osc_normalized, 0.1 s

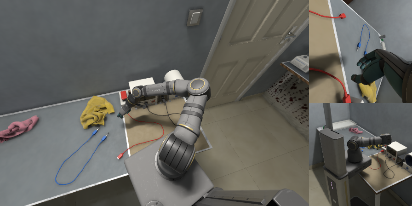R 452 83 84, 32 7 -95, -23 97 0, 28, tips 13 19 104, 18 60 106, 3 60 105. Base. Head -30 54. Camera 3 121 777, 51 -29 -81, -50 -86 0

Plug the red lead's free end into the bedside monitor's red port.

[-0.086, 0.047, -0.004, 0.000, 0.001, 0.173, 0.31, 0.000, 0.000, 0.000, 0.000, 0.000, 0.000, 0.000, 0.000, 0.000, 0.000, 0.000, 0.000, 0.000, 0.000]
